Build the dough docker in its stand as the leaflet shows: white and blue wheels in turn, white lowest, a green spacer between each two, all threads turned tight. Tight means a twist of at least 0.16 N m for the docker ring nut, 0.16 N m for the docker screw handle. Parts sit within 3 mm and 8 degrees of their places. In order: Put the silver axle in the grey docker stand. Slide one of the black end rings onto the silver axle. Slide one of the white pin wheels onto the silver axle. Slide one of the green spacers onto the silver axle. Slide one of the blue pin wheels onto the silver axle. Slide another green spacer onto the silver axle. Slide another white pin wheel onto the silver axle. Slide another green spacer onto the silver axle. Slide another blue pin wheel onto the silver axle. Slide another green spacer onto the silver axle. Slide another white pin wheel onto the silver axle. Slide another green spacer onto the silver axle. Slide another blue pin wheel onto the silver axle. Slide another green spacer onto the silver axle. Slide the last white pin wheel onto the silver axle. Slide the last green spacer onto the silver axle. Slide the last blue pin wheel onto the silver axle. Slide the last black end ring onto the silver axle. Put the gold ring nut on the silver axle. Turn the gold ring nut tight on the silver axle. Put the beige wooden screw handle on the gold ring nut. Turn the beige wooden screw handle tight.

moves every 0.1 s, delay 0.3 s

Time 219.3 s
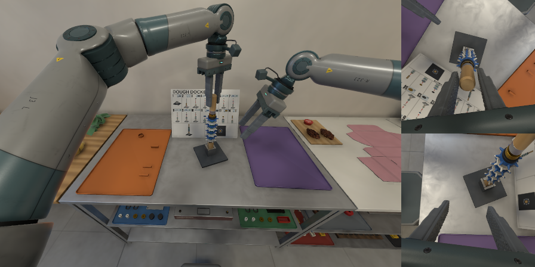C541 R536588355458591507515500599074e631531299 L507570378500600500442500418037e436517332 E501540

L499499498500431500500
L499499499500431500500
L499499499501431499500
L498499499501431499500e505487494
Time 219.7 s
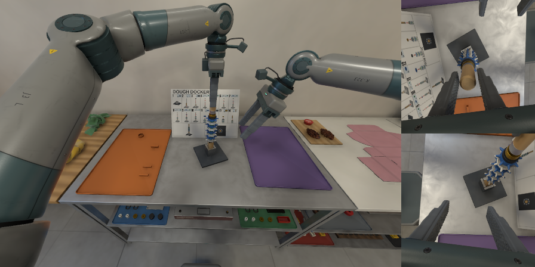C541 R536588355458591507515500599074e631531299 L507570378500600500520500402037e437513330 E501540

L498499498501432499500
L499498498500434500500e506493496
L499499498500436500500
L499499499500435500500
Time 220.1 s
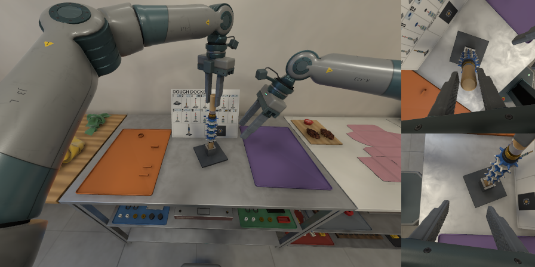C541 R536588355458591507515500599074e631531299 L507570378500600500586500448037e437508328 E501540

L499500499500434500500
L499499498500432499500
L498498498501431499500
L498499499501431500500
